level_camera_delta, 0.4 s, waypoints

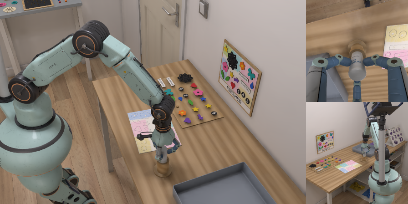R 32 1060 914, 0 100 0, 36 0 93, 30, tips 0 -22 132, 20 12 132, -20 12 132. Base. Camera 1968, -1 65 76, 100 1 0

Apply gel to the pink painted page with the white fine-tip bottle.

R500504500500500500505t500497500i503501500m497502500 B500500500
